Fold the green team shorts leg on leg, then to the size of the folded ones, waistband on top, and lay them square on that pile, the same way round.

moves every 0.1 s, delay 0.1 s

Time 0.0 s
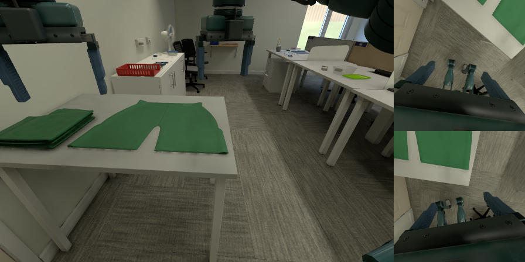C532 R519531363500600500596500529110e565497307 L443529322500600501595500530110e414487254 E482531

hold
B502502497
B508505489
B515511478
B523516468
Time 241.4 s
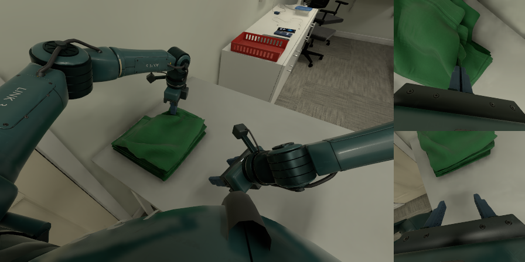C548 R518610308460582540571500571067e606528282 L477619378485599501522503597002e440543323 E512548

hold
hold
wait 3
L501502500500500498500
L502505500499501497500
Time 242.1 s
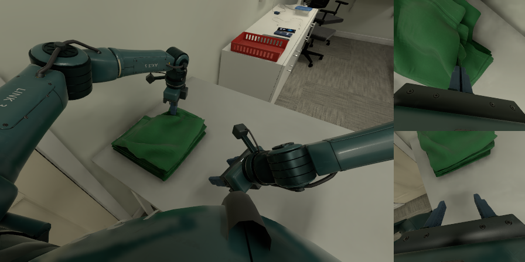C548 R518610308460582540571500571067e606528282 L477619378486599500522503597002e440543323 E512548

L503508500499501496500
L504508500499501495500
L503508500499501495500
L503508500499501495500
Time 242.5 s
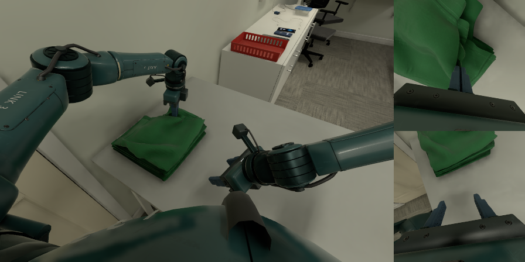C548 R518610308460582540571500571067e606528282 L478622378491600499524503597002e439545323 E512548

L503507500499501495500
L502506499499501496514
L502504501499501498500
L503501502500501499519
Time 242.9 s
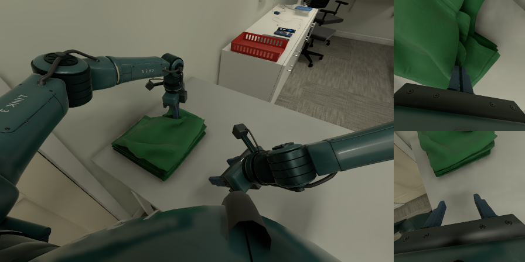C548 R518610308460582540571500571067e606528282 L480625378498600497526503597008e438548322 E512548

L503498503500500500500
L502496503
L502497502
hold
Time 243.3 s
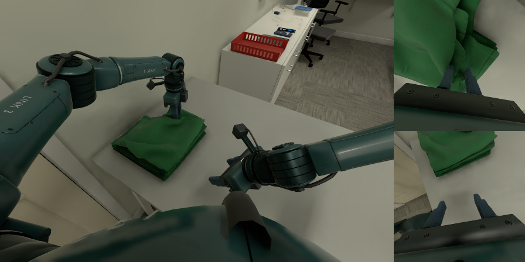C548 R518610308460582540571500571067e606528282 L480625379499600497526503597027e440548322 E512548

hold
hold
L499494501500501500503
L499488502500501501505
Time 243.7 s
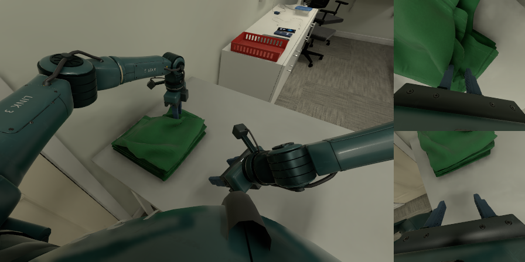C548 R518610308460582540571500571067e606528282 L481624380499600497526503596027e440548322 E512548

L499484502500502502500
L498484502500503502500
L496486503500503502500
L494489504500503502500
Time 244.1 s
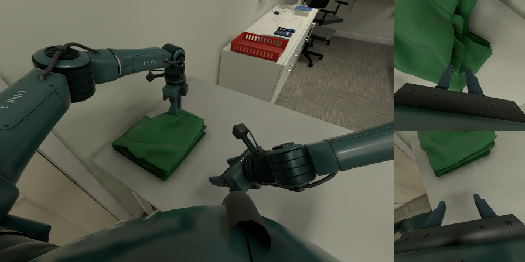C548 R518610308460582540571500571067e606528282 L480618381496600497529504595032e440545323 E512548

L492491505500504501500
L488492506500505501503
L484493506500505502500
L481494507499504502500
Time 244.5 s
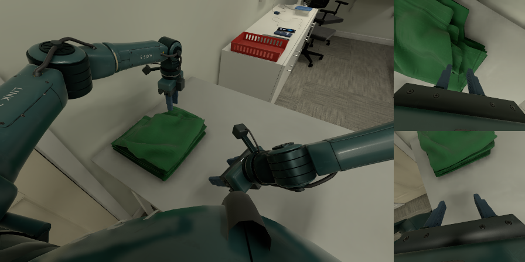C548 R518610308460582540571500571067e606528282 L476614383494600497535505593035e440543323 E512548

L480495507499504501500
L480497507499504501500
L481499506500503501500
L484500505500502501500
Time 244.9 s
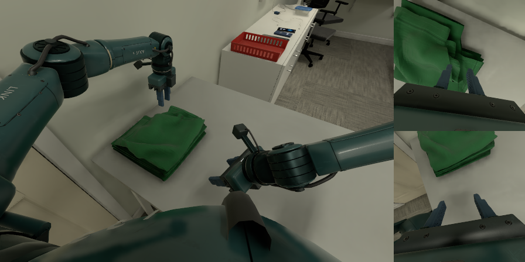C548 R518610308460582540571500571067e606528282 L467612386492600496541507591035e438542323 E512548

L491500503
L497500501
L500500500500501500500
hold
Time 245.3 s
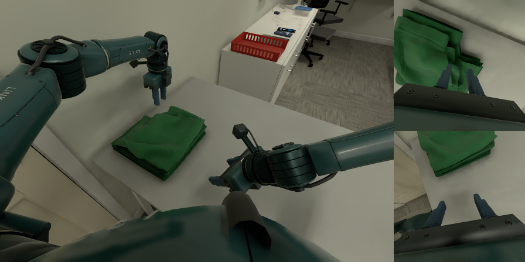C548 R518610308460582540571500571067e606528282 L464612387491600497542507590035e437542323 E512548

hold
L498502502500499500500
L496505503501499501500
L495507503502499501500
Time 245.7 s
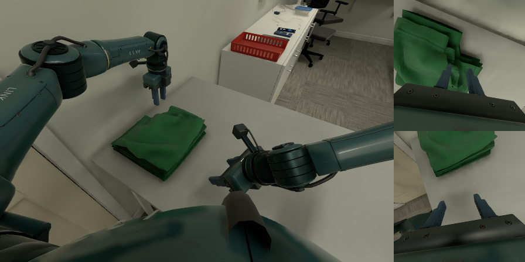C548 R518610308460582540571500571067e606528282 L463612387491600497542507591035e437543323 E512548

L494508503502499501497
L494509503502498501500
L495511503
L495512502502499500500
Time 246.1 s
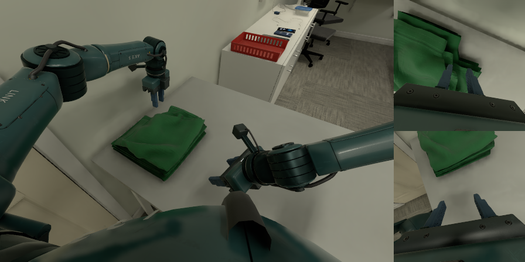C548 R518610308460582540571500571067e606528282 L461615388490599499540505591032e437544322 E512548

L496514501502499500500
L496515500
L497516499
L498514497e501503501
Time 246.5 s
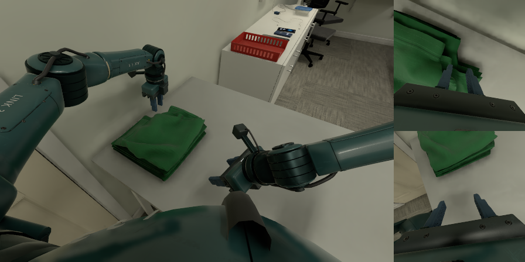C548 R518610308460582540571500571067e606528282 L459622389489599501539503592032e436547322 E512548

L497511496
L497507493
L495505490
L495503490
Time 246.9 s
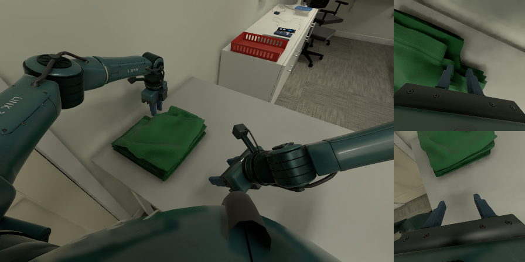C548 R518610308460582540571500571067e606529282 L458627386489599501539503592032e434548322 E512548

L496502491500499500500
L498501494
hold
hold
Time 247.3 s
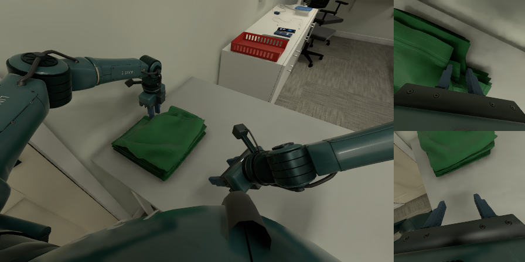C548 R518610308460582540571500571067e606529282 L456628383489599501539503592032e429547321 E512548

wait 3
L500501499
L500503499
L499505499501501500500
L499506500
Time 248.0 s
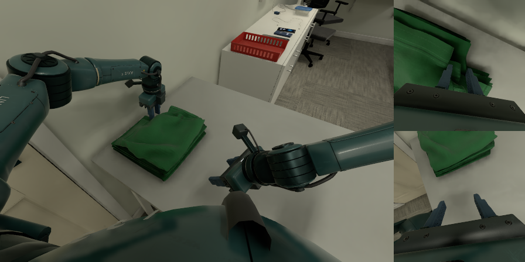C548 R518610308460582540571500571067e606529282 L456628383489599501539503592032e429547321 E512548

L499506500
L500506500
L501506500
L500506500
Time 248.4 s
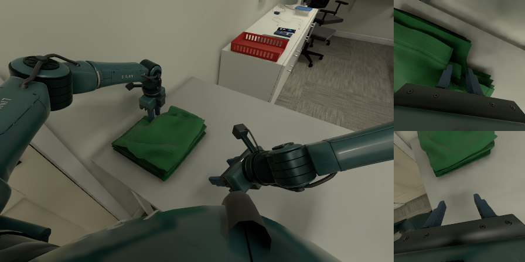C548 R518610308460582540571500571067e606529282 L456631383489599502539502592032e429548321 E512548

L500505500
L500506499
L500506499
L499506500
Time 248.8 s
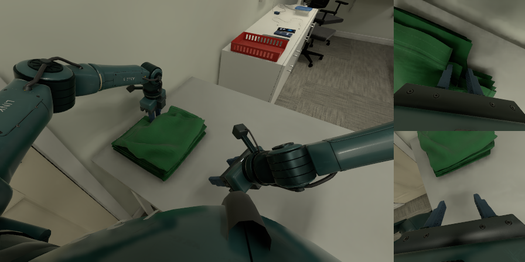C548 R518610308460582540571500571067e606529282 L456633383489599502539502592032e429550321 E512548

L500500500
hold
hold
hold
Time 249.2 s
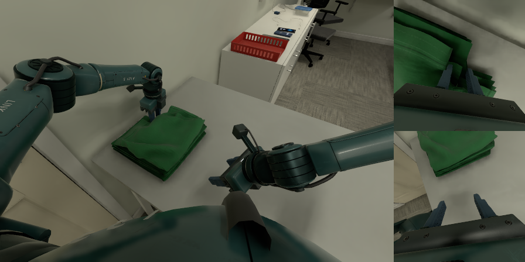C548 R518611308460582540571500571067e606529282 L456633383489599502539503592032e430550321 E512548

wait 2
L499501499500500500492
hold
L498501498500500500487
hold
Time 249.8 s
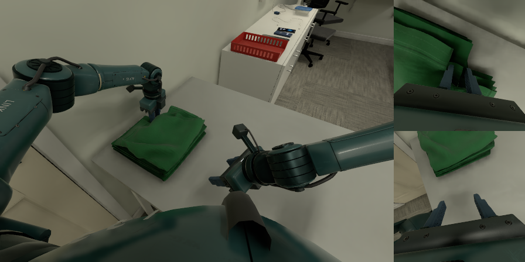C548 R518610308460582540571500571067e606529282 L456633383489599502539503592024e429550321 E512548

L499501499501500500494
L499501498
hold
hold
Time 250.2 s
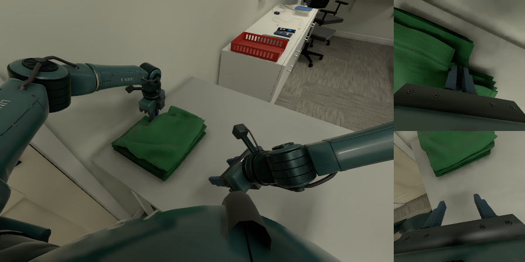C548 R518610308460582540571500571067e606529282 L455633382489599503539502592013e427549320 E512548

L499502500499500500494
L499502499499500500494
L500502498500500500500
hold
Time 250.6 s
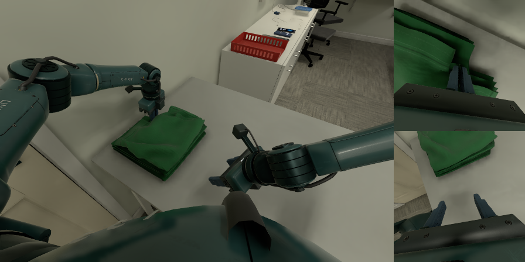C548 R518610308460582540571500571067e606529282 L455633382489599502539502592007e427549320 E512548

hold
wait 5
L499498500
L498496501
L498495502
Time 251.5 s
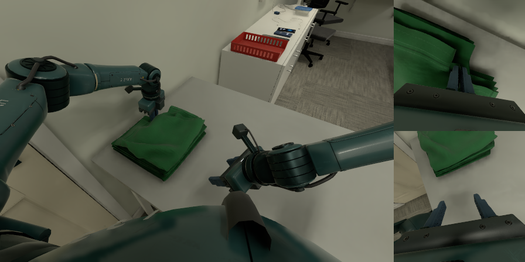C548 R518610308460582540571500571067e606529282 L455632381489599502539502592007e427549320 E512548

L498495503
L497497504501501500500
L496498505501501501500
L495499505501501502500
